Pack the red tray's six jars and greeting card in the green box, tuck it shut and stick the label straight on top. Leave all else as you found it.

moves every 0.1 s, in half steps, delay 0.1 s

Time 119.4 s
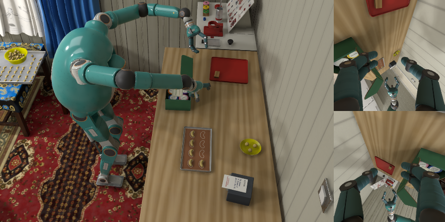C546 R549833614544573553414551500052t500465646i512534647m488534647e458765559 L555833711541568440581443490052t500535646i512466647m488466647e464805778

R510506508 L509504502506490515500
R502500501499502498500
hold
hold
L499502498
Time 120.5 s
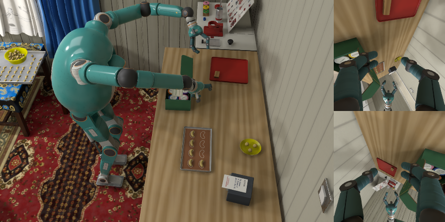C546 R549835615546572552415552502052t500465646i512534647m488534647e458764561 L555834711539572443585448492052t500535646i512466647m488466647e465804776

R459522503499500498500 L461524494499500496500
R454526504 L455526494
R452524507501500498500 L453524494499502498500
R451522509501500498500 L450522491499502498500
R449518512499500496500 L449516489499500496500
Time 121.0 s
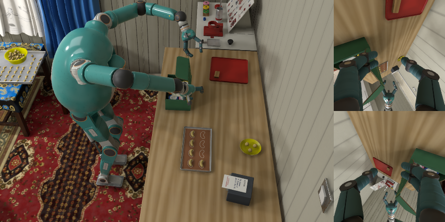C546 R536841617547571552416554503051t500465646i512534647m488533647e453761556 L543841709541571443583446492051t500535646i512466647m488467646e457806785

R449514518 L450514484m500498500
R452516523 L451514480
R459516532501496502500m500502500 L459514472501504502500m500498500
R467512540499492504500 L467510463501508504500
R479508547498486507500 L478508456504516507500m500498501
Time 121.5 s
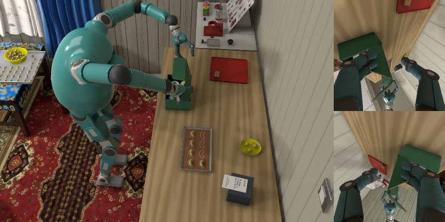C546 R524845623546571553416554500051t500465646i512534647m488533647e451756558 L531844703539571441583446489052t500535646i512466647m488466646e453806788

R489506553496476509500m500502500 L485506452505526509500
R498506554495464512500m500502500 L493504450507536511500m500497501
R504504553493456514500 L497502449507542512500
R503502543495462512500 L497500459505538511500m500497500
R501502529498474507500 L499500473503526505500
